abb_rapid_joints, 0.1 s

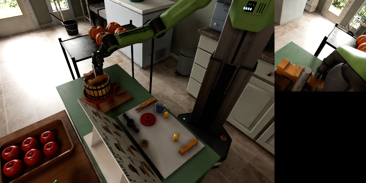R joints 23 42 65 -87 91, 473 -614 229, 11 -6 -99, -26 -96 3, 16, tips 16 30 124, 24 61 126, 6 61 125, -10 43 55. Torso joints 855. Base. Camera 973 25 771, -59 -43 -68, -58 82 -2
MoveAbsJ [23.4,42.4,65.1,-86.8,90.6], vmax, fine, tool0;
g_MoveTo 16.4;
Set_thumb [15.5,30.0,124.1];
Set_index [23.9,61.3,125.6];
Set_middle [6.3,61.5,124.7];
Set_ring [-10.1,43.2,55.3];
Set_torso [854.8];
Set_base [0.0,0.0,0.0];

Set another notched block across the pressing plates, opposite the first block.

MoveAbsJ [23.3,42.6,65.4,-87.0,90.7], vmax, fine, tool0;
g_MoveTo 1.6;
Set_thumb [18.9,55.1,115.1];
Set_index [21.6,47.5,120.6];
Set_middle [5.6,50.1,119.8];
Set_ring [-10.1,43.2,55.2];
Set_torso [850.3];
